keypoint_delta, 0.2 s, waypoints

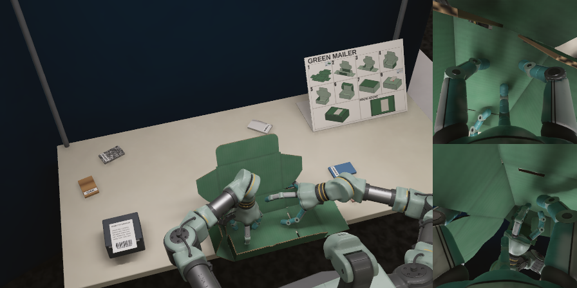R 148 1339 1054, -85 51 17, -23 -6 -97, 116, tips 0 -69 143, 58 34 146, -54 31 146. L 36 1391 981, -1 100 -1, -90 0 44, 56, tips 0 36 146, 34 -19 147, -28 -18 146. Base. Camera 1409, -3 70 71, 100 4 0

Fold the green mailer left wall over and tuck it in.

R501518492495477503499503526t500508502i494496500m505497500 L502517498490499495501499489t500502500i498498501m499489503 B500500500
